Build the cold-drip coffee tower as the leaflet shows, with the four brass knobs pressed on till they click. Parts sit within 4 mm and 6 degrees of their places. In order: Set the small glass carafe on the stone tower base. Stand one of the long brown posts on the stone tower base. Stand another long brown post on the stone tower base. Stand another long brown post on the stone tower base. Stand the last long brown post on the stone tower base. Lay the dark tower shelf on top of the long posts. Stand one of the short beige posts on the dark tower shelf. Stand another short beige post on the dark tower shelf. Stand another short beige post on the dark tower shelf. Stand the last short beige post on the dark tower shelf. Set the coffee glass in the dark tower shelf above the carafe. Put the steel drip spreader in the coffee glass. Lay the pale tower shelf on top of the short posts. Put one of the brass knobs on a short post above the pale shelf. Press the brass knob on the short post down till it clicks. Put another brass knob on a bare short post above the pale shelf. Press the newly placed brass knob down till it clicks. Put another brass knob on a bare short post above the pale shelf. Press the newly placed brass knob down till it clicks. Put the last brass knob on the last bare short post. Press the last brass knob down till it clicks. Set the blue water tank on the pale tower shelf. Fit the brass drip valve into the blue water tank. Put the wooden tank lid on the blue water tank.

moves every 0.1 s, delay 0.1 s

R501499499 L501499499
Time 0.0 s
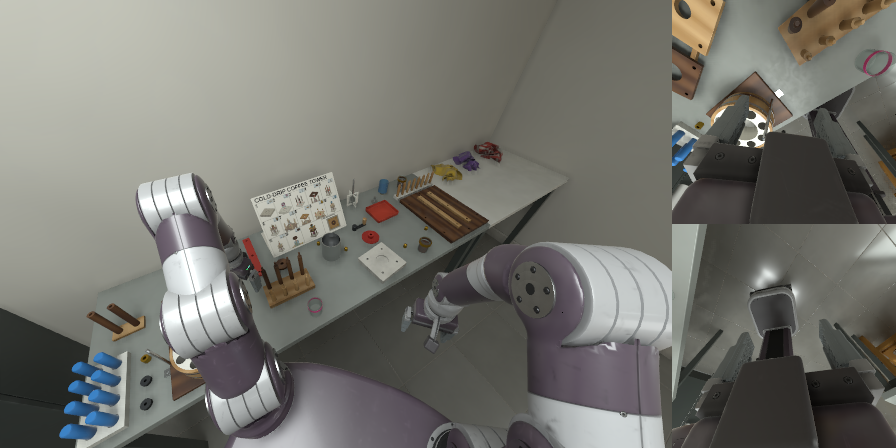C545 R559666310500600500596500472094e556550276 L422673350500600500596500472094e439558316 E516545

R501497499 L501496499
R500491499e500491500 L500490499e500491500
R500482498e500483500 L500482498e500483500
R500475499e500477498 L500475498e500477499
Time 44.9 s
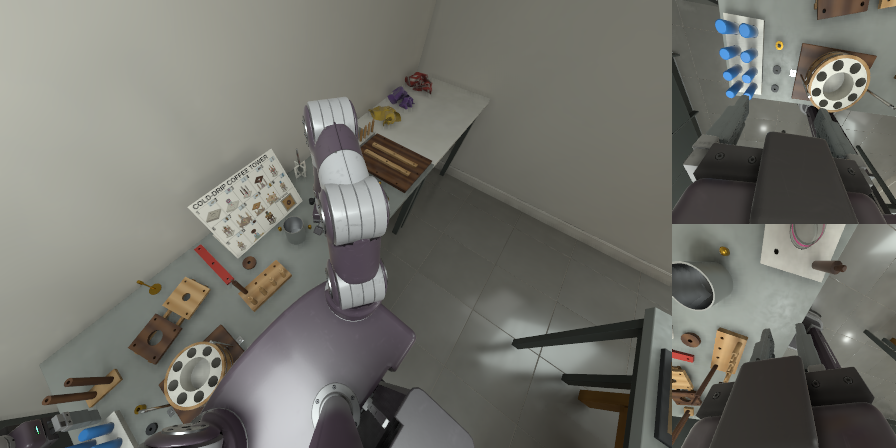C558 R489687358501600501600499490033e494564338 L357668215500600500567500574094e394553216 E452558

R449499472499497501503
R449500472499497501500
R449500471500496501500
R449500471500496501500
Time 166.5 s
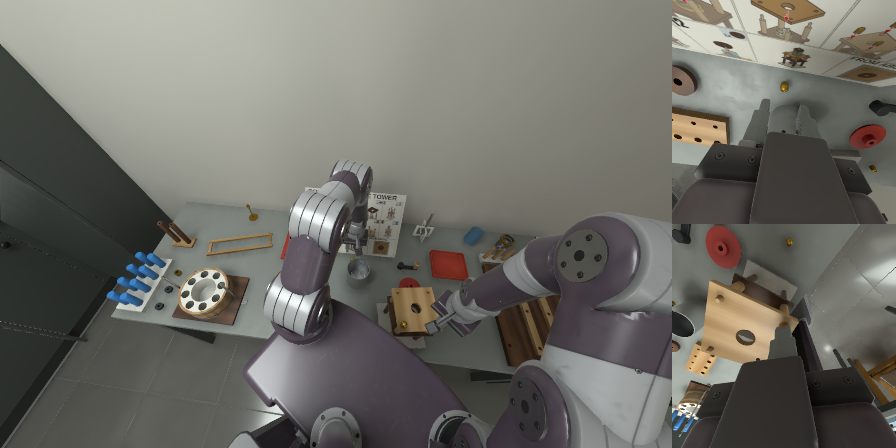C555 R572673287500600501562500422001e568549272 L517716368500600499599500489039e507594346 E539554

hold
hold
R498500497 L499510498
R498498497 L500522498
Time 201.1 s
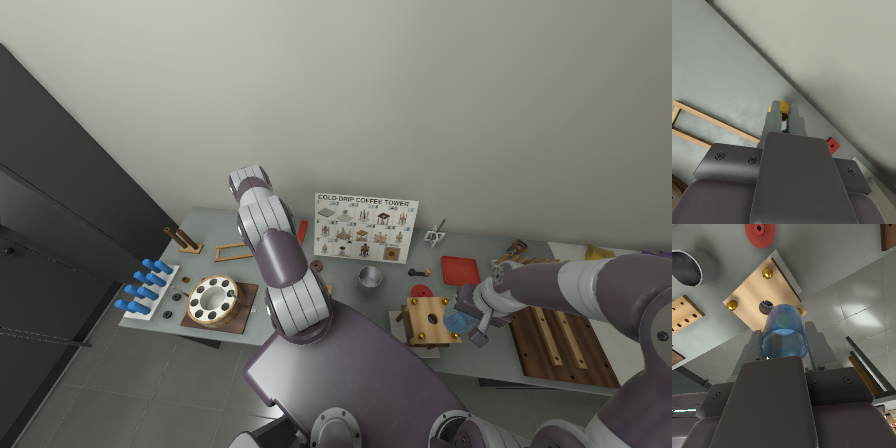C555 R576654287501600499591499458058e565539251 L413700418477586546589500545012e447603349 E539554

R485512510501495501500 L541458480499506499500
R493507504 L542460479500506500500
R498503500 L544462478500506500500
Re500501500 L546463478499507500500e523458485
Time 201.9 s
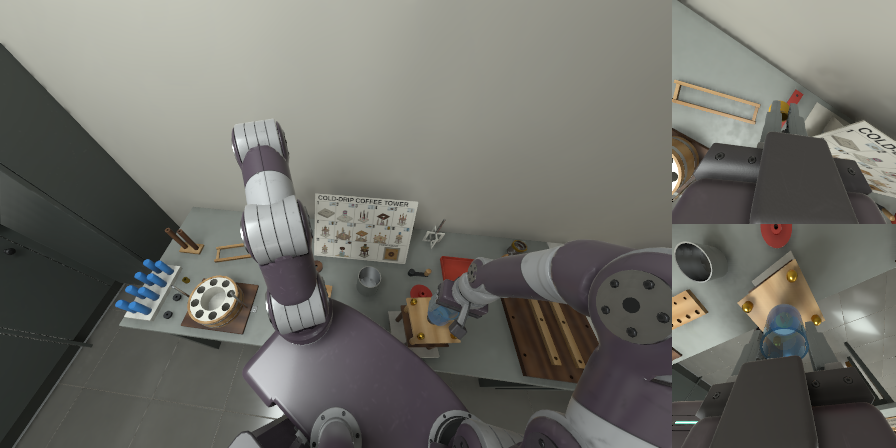C555 R571660291500600500593500464058e563543258 L448672401486586548596500527012e465565337 E539554

L554480474500512500500
L556487473499512500500
L557493473500513499500
L557502473500514499500
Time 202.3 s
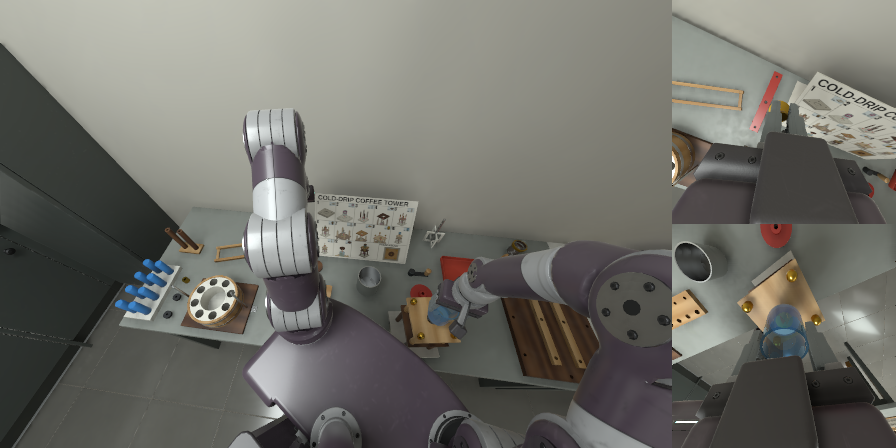C555 R571659291500600500593500464058e563543258 L469665391494586550599501511012e475556328 E539554

L556509473500515499500
L553518474500516500500
L550526475500515500500
L543531478499514499500
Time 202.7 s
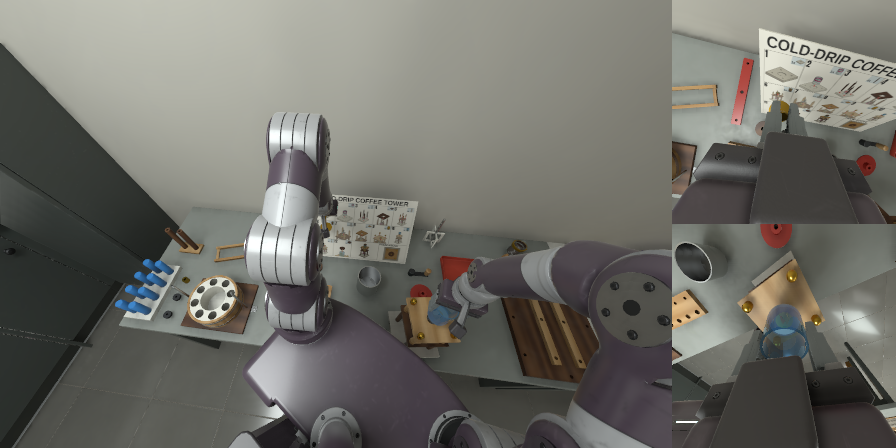C555 R571659291500600500593500464058e563543258 L491670381504586551600501490012e484556326 E539554

L536531481499512499500
L524526486500508499500
L514519490500505500500
L506510495
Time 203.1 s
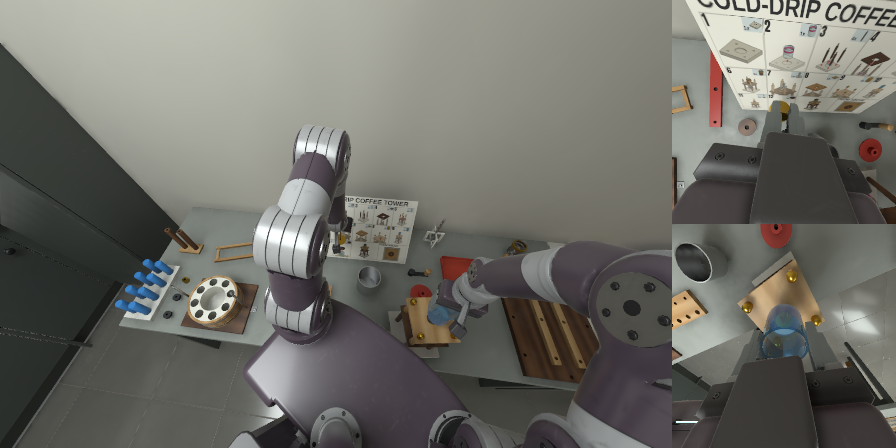C555 R571660291500600500593500464058e563543258 L504683375512586549597500477012e493564331 E539554

hold
L500499498
hold
R500500499
R499505498
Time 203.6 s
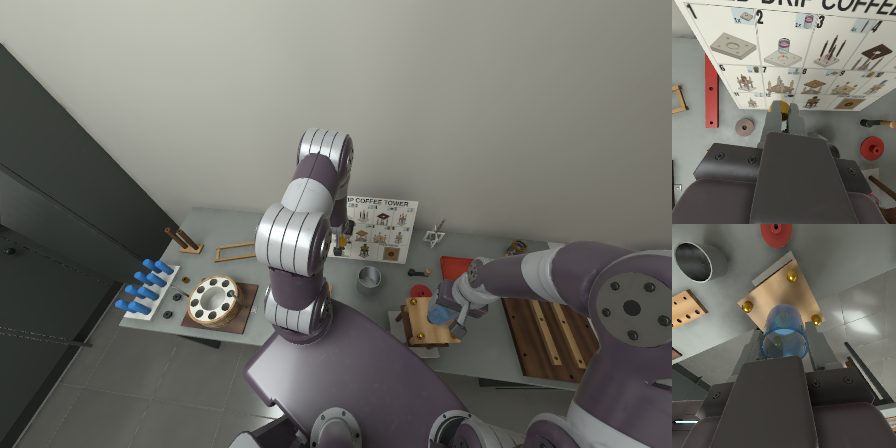C555 R571660291500600500593500464058e563543258 L505684374512587548597500475012e494567332 E539554

R498510498
R498511498
R499509498
R500507498
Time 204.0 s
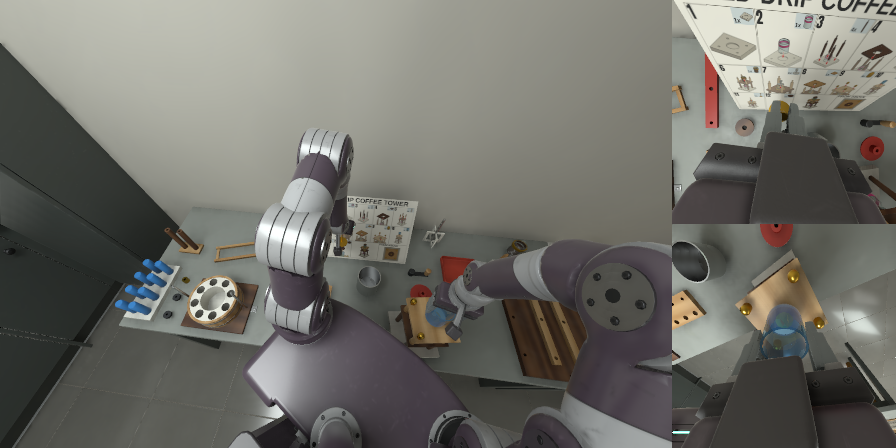C555 R570664291500600500593500464058e563545261 L505684374512587548597500475012e494567332 E539554

R500507498
R500507498
R500507498
R500507498
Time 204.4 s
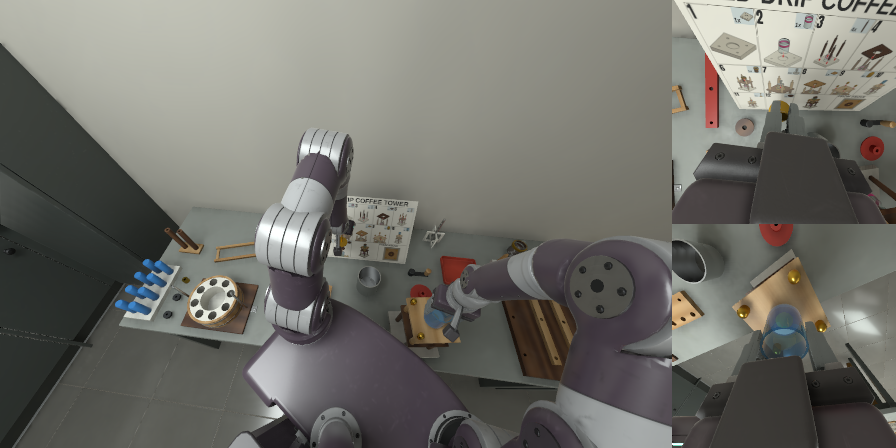C555 R570667291500600500593500464058e564547263 L505684374512587548597500475012e494567332 E539554

R499507498
R499504498
R500501499
hold
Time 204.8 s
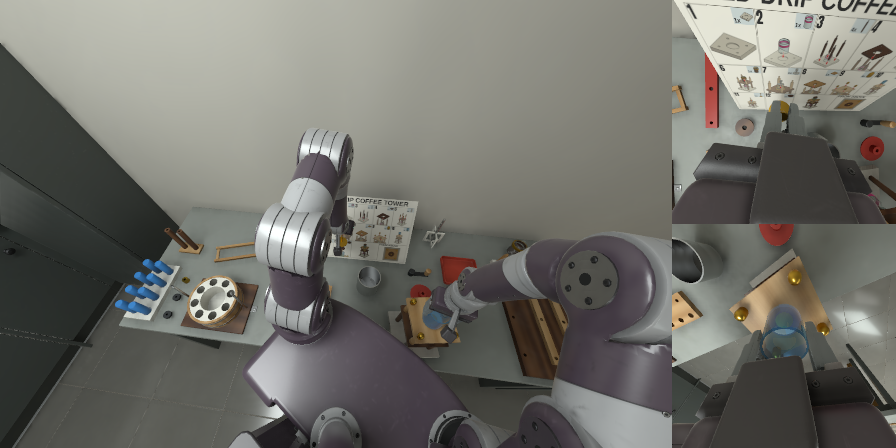C555 R570669291500600500593500464058e564549266 L505684374512587548597500475012e494567332 E539554

hold
R500500499500500500512 L507490492500503500500
R500498499 L514481483500506500500
R500487498500503500500 L521474474500509500500
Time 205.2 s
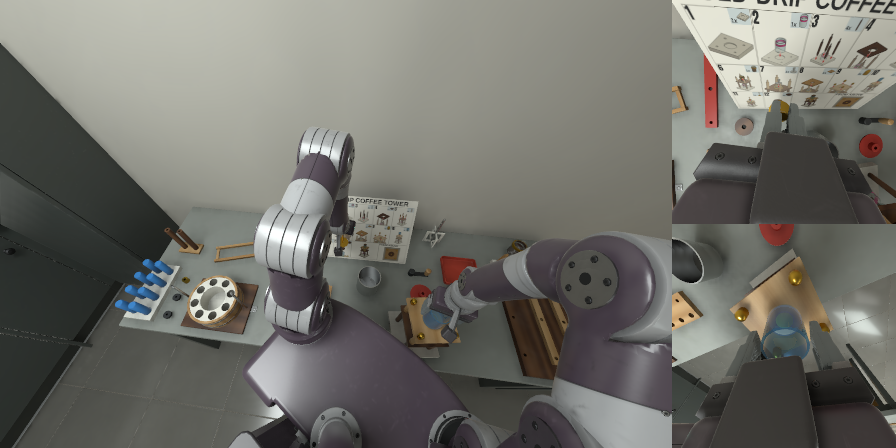C555 R570670291500600500593500464070e565549265 L507682372513587548596500473012e494566331 E539554

R501475498500506500500 L527470467500512500500
R502470496500507500500 L531468462500515499500
R506471493500508500504 L533468460500516499500
R516478487500509500500 L533469460500517500500
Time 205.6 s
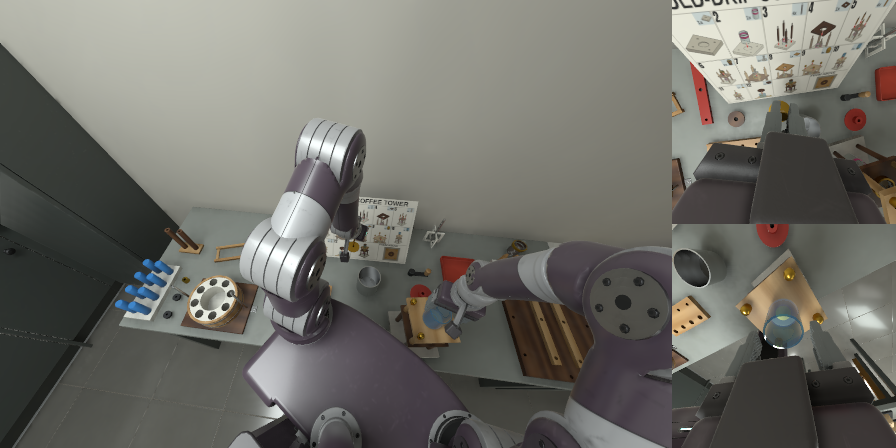C555 R571660290500600500590500456074e563544259 L517670359521587545590500457012e497555319 E539554

R527485479499510500506 L534470461500518500500
R536492471499511500500 L533472461500518499500
R542497466500513500506 L533473461500518499500
R545502463500514499500 L532474461499518500500
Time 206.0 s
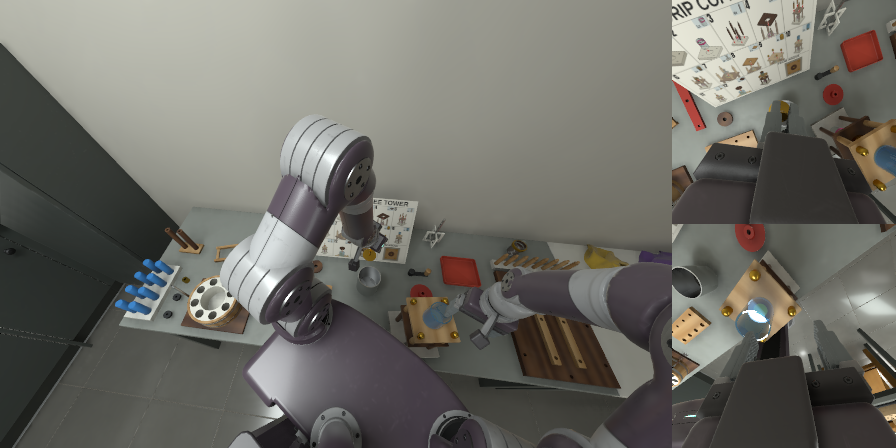C555 R582655281499600500582501443086e566539250 L531659344532586539577501436012e496546303 E539554

R545504462499514499506 L531474462499518500500
R545507462499514499500 L531475462500518499500
R545509463499514499500 L531477462500518499500
R545511463499514499500 L531477461500517500500
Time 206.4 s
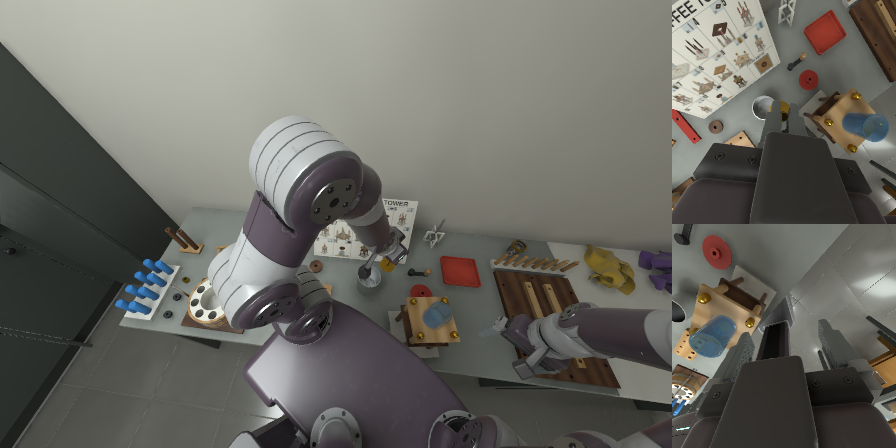C555 R601657267499600501569502428092e575540244 L543649329540586530559501419012e491540292 E539554

R544512463499513499500 L531478460499517500500
R540513466499512499500 L532479459500517500500
R534513471499511499500 L532480459500517500500
R523510480499508499500 L526484465500514500500
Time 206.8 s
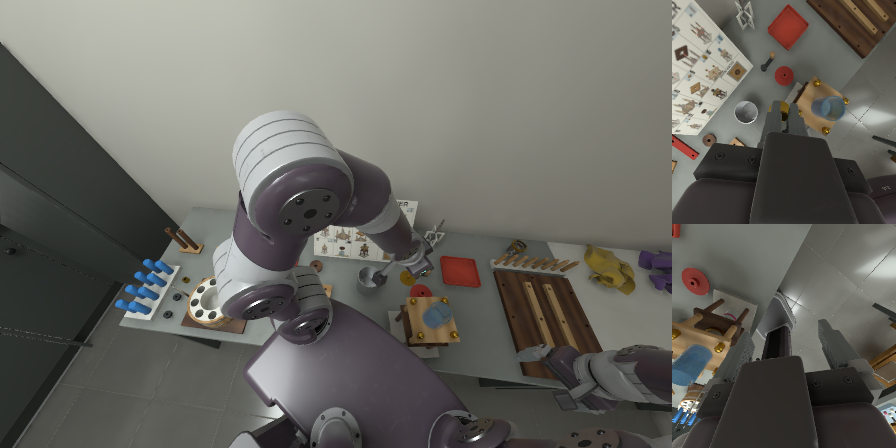C555 R618661253499600501555502416092e587544240 L555640315546587519538500407012e489537287 E539554

R513506488499505499500 L519488472500510499500
R507504493499503499500 L515491477500508499500
R505503495499502499500 L514492478500508500500
R503502496 L517493476500510500500
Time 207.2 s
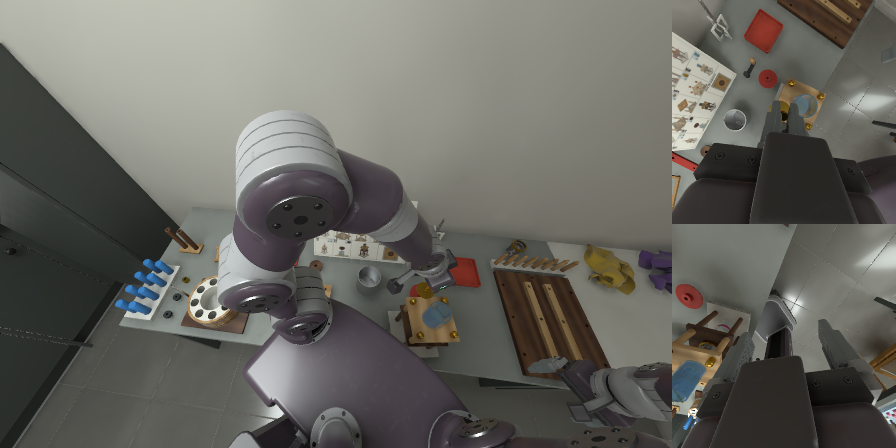C555 R624664248499600500549501413092e593547238 L563636304548587513524501403012e489536286 E539554

R502501498 L520494472500511499500
R500500499 L520496472500511499500
L516500477499508500500
L509502486499505500500
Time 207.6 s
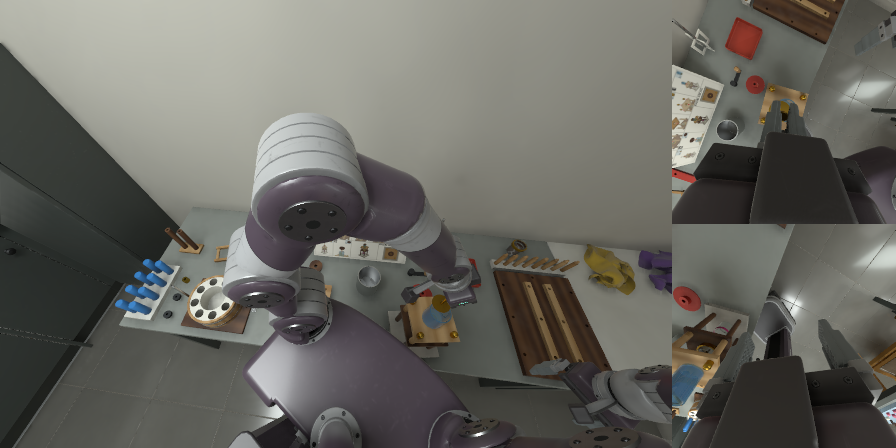C555 R625665248499600500549500413092e594548238 L571634294549587506510501401012e492536285 E539554

L503500494
L499499498
hold
hold
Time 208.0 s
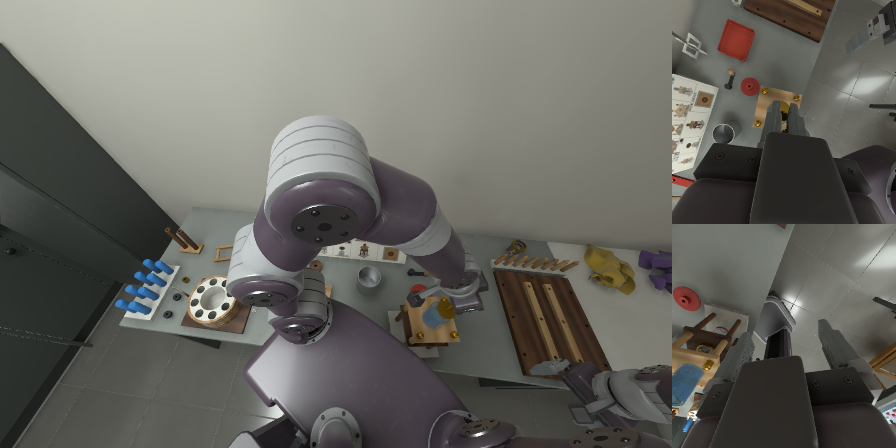C555 R625665248499600500549500413092e594547238 L573635292550587504507500400012e495536285 E539554

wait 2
R498499501 L498499501
L497499501
R498499501
hold
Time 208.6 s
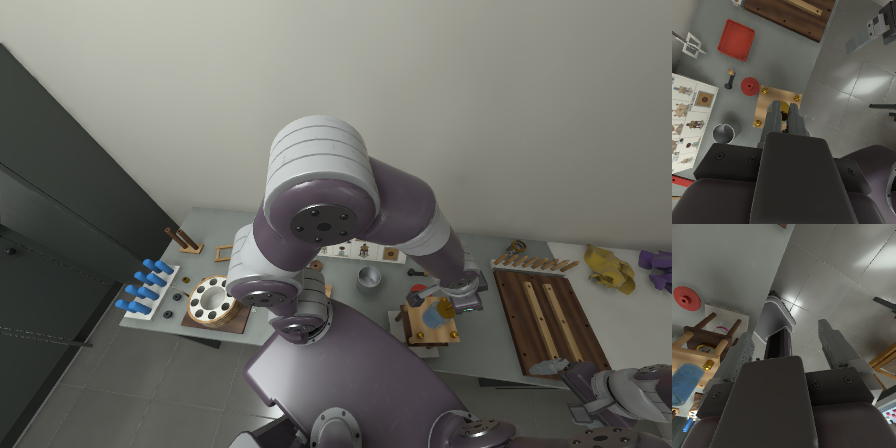C555 R625665248499600500549500413092e594547238 L573635292550587504507500400012e495536285 E539554

hold
L498506501
L497513501
L497513501
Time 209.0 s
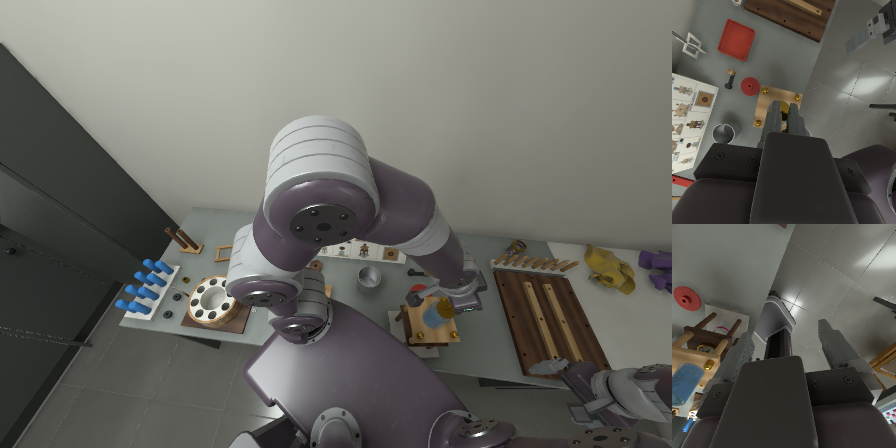C555 R625665248499600500549500413092e594547238 L572636292550587504507500400012e496537285 E539554

L498509500500499500500
L498507500
L498508499500499499500
L499513500500498499500
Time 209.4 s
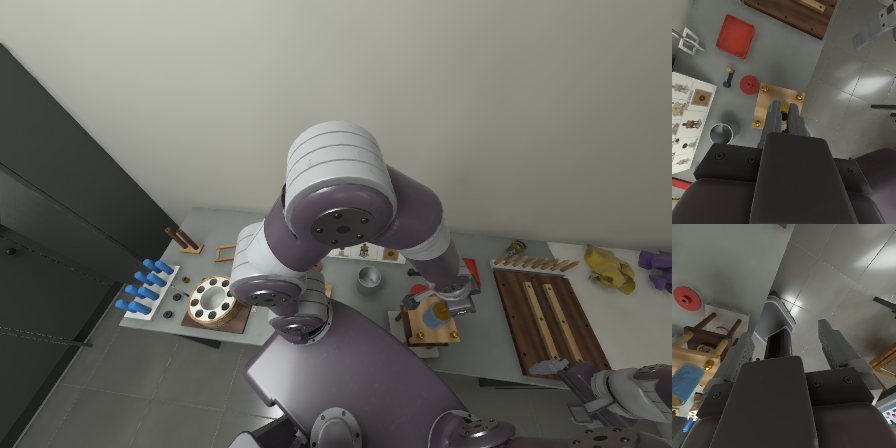C555 R625665248499600500549500413092e594547238 L572641292549587504508500400012e499538286 E539554

L499519501500498500500
Re499500500 L499522501e528504502
L498522500501501500500
L498521499500503500500
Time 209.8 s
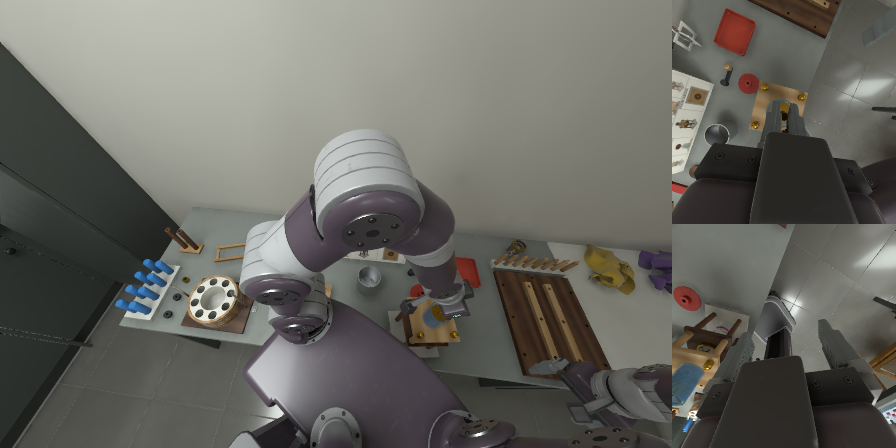C555 R625665248499600500549500413092e594548238 L572649292549587505510500401012e507540286 E539554

L498521499500503500500
L498516500
L498510500
L498504500
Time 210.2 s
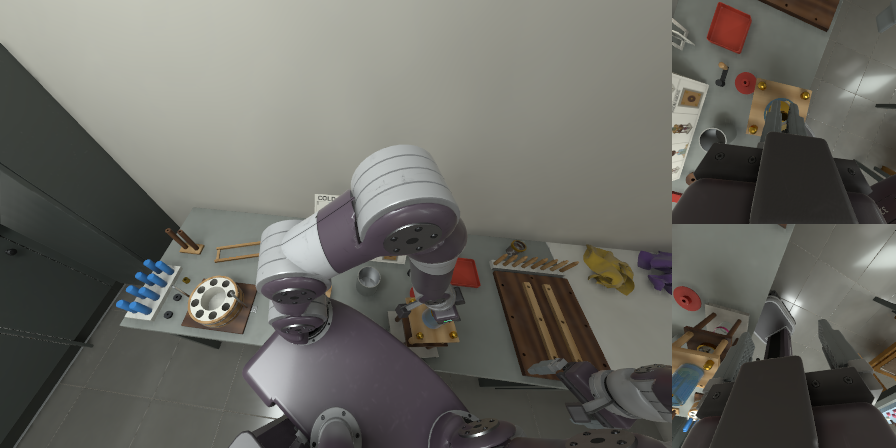C555 R625666248499600500549500413092e594548238 L572658292550587504507500400012e515545287 E539554

hold
hold
hold
L498493501
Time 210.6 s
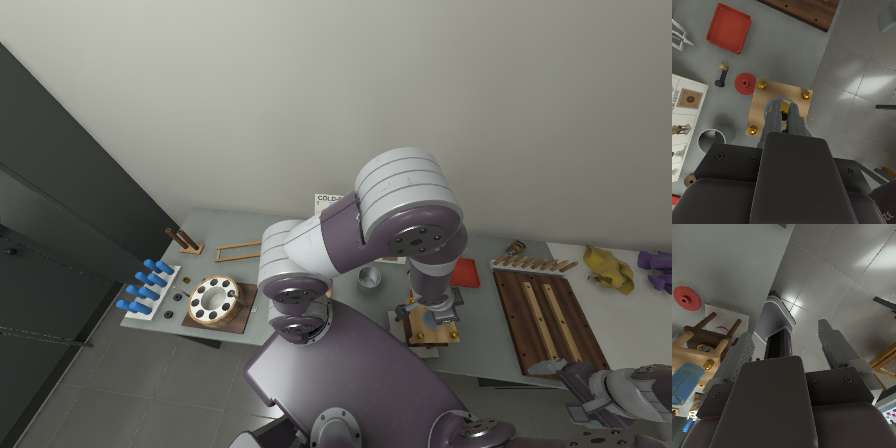C555 R625666248499600500549500413092e594548238 L572658292550586504507500400012e516545287 E539554

L498484501
L499477500500499500500
R498498500 L499475500
L499474500500499500500
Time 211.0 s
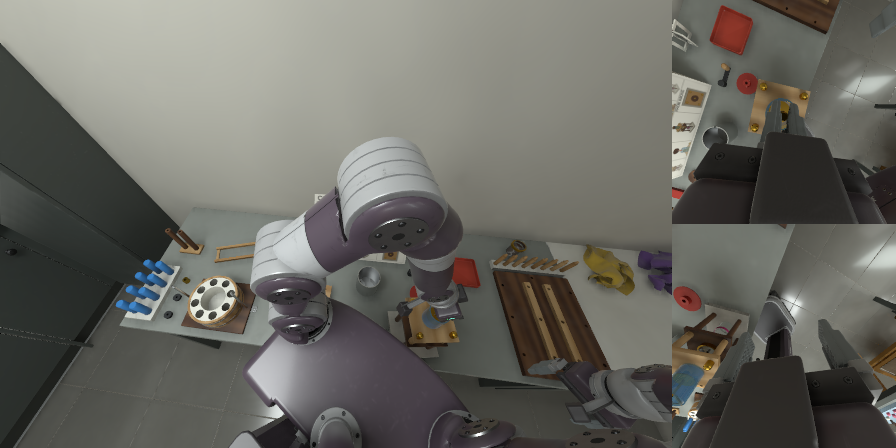C555 R625666248499600500549500413092e593548238 L572652292550587504508500400012e510542287 E539554

L499474501
L499474500
L498475500500501500500
L496480500500502500500
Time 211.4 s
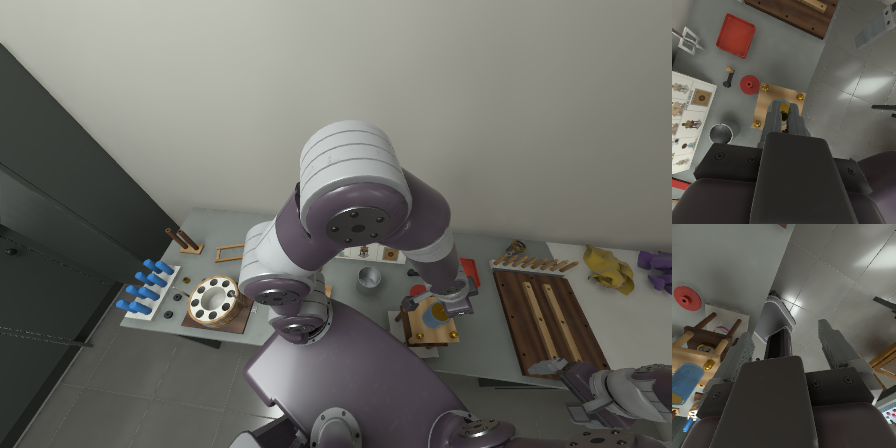C555 R625666248499600500549500413092e594548238 L572641292549587505508501400012e502538286 E539554

L494486500
L495492500499501500500
hold
hold
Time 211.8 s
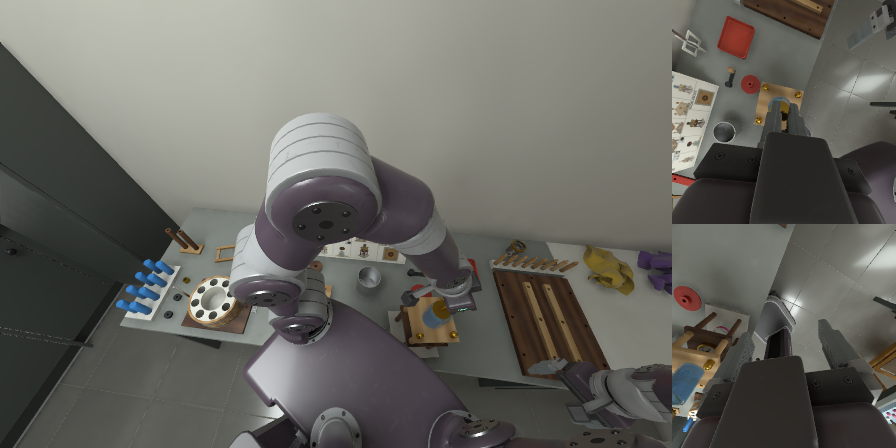C555 R625666248499600500549500413092e594548238 L571637292549587503506500400012e495536285 E539554

hold
hold
L500504500500499498500
L501509499500499497500
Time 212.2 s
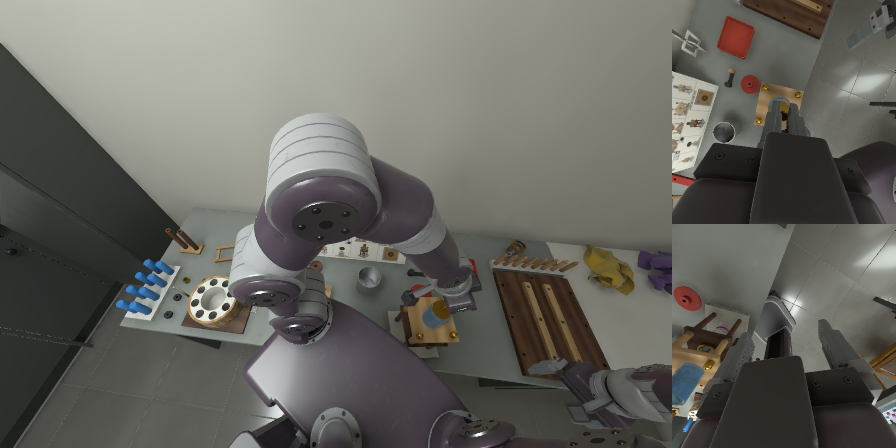C555 R625666248499600500549500413092e594548238 L571637292549587503507500400012e495536285 E539554

L500510500
L499507500500499499500
L499506500500498499500
L499508500
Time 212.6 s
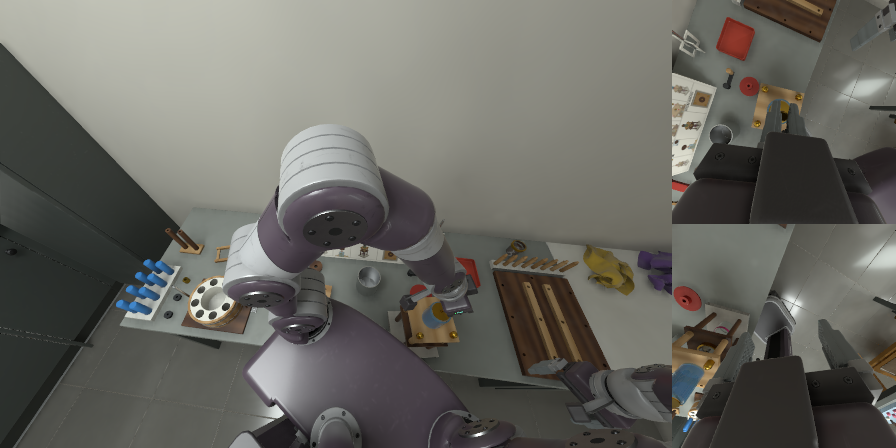C555 R625666248499600500549500413092e594548238 L571641292552586504508500400012e497538285 E539554

L499514500500498500500
L499519501500497500500
L498522501500499500500
L498521500500502500500
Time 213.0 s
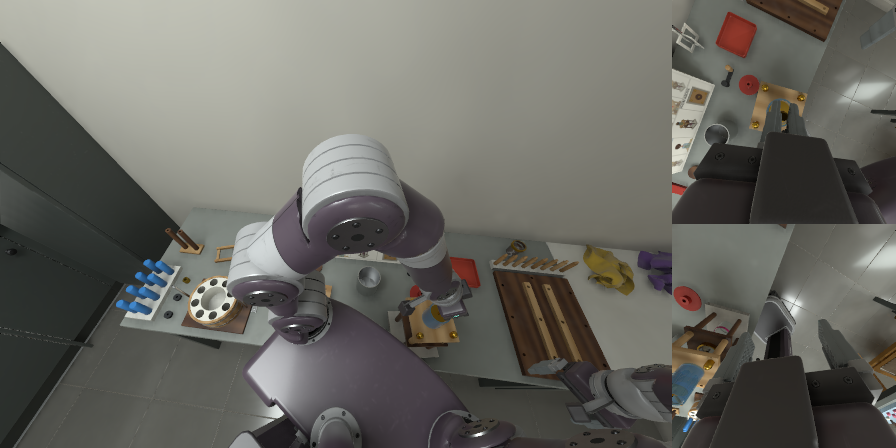C555 R625666248499600500549500413092e594548238 L572648292551586506512500401012e502541286 E539554

L498521499500504500500
L498520499500504500500
L498516499
L498511500
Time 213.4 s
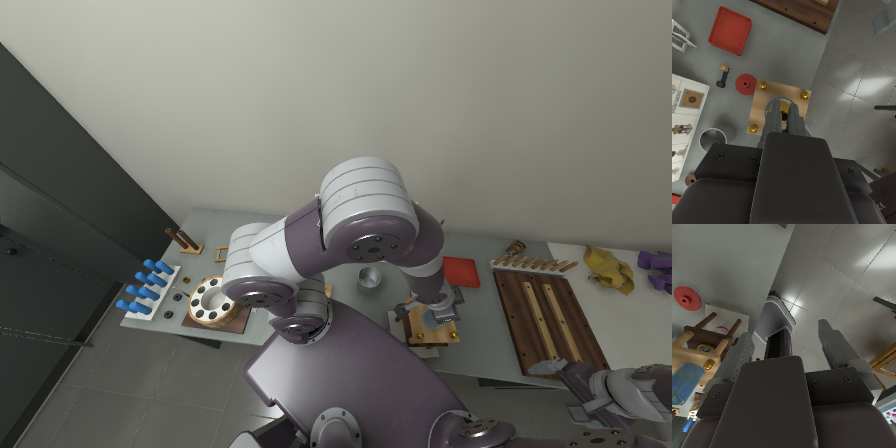C555 R625665248500600500549500413092e594548238 L572657292551586504507500400012e506547286 E539554

hold
hold
hold
hold
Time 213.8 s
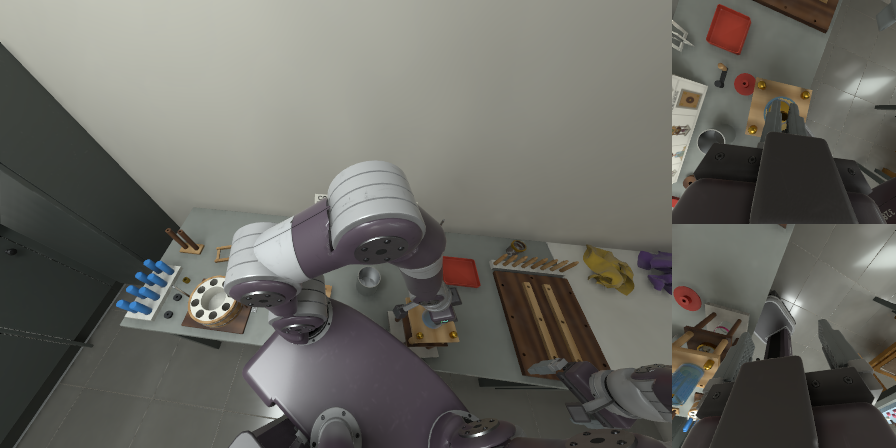C555 R625666248499600500549500413092e594548238 L572658292552586504507500400012e508549287 E539554

L499501501500500500513
hold
hold
hold
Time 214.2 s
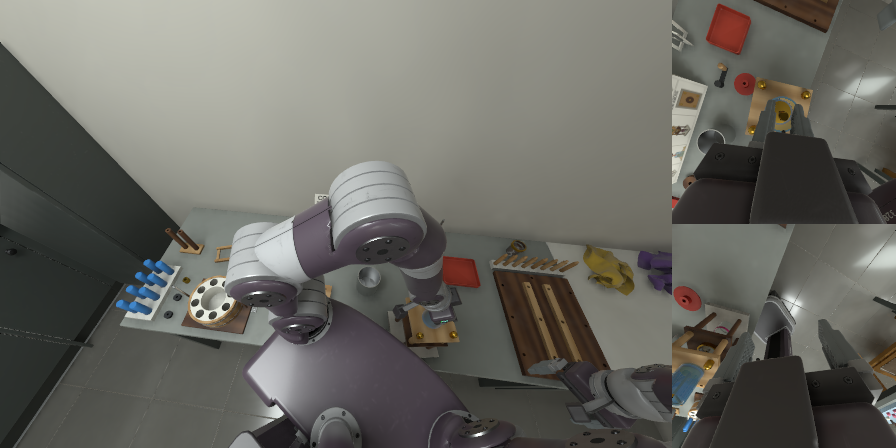C555 R625666248499600500549500413092e594548238 L572659292552586504507500400025e508549287 E539554

L498494500
Re499500500 L499482501e494487500
L498475503500499500500
L494477507500498501503
